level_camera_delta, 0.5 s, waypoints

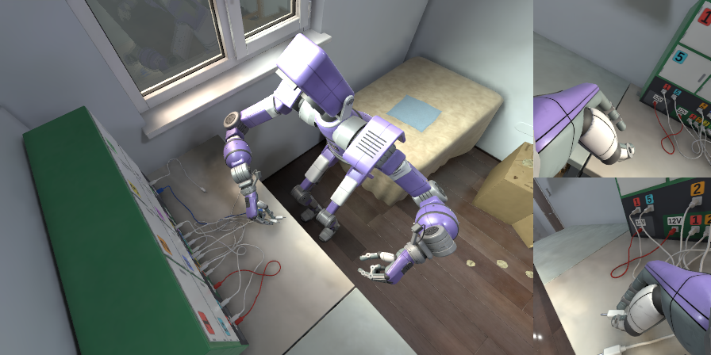R -52 953 411, 72 64 -25, -38 6 -92, 1, tips 15 36 124, 16 59 126, 7 44 65, -10 41 58. L 243 843 202, -79 54 28, 33 0 94, 12, tips 15 -27 124, 15 -66 126, 7 -43 74, -10 -40 66. Base. Camera 1006, -6 84 54, 100 7 0

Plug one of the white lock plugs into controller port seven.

R470485515508543495499t500506498i501494498m500500501r500500500 L501501500500500500501t500500501i500500500m500500500r500501500 B500500500
